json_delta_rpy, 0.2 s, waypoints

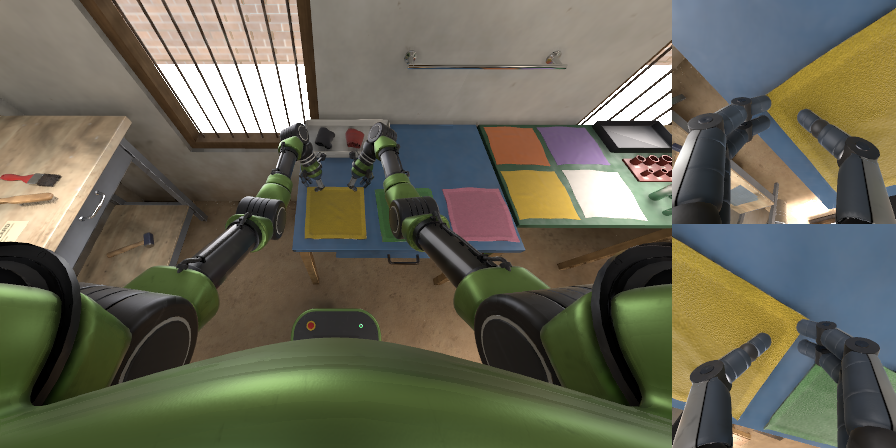R 664 -98 806, 1 0 -100, 57 -82 0, 26, tips 0 -22 146, 12 21 147, -12 21 147. L 668 100 803, 5 6 -100, -64 -76 -8, 27, tips 0 22 145, 12 -21 147, -12 -21 147. Base. Head 0 63. Camera 99 0 1575, 45 0 -89, 0 -100 0

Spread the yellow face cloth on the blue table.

{"right": {"position": {"x": 3.5, "y": 1.7, "z": -2.0}, "rotation": {"roll": -1.5, "pitch": -0.4, "yaw": 3.0}, "grip": 0.21, "thumb": {"thumb_x": 0.0, "thumb_y": 0.1, "thumb_z": 0.0}, "index": {"index_x": 0.0, "index_y": -0.6, "index_z": -0.1}, "middle": {"middle_x": 0.0, "middle_y": -0.3, "middle_z": -0.1}}, "left": {"position": {"x": 2.3, "y": 0.6, "z": -0.3}, "rotation": {"roll": -2.0, "pitch": 2.1, "yaw": 2.5}, "thumb": {"thumb_x": 0.0, "thumb_y": -0.3, "thumb_z": -0.1}, "index": {"index_x": 0.0, "index_y": 0.6, "index_z": -0.1}, "middle": {"middle_x": 0.0, "middle_y": 0.6, "middle_z": -0.1}}, "base": {"forward": 0.1, "left": -0.2, "turn_left": 0.0}, "head": {"pan": 0.1, "tilt": 0.0}}
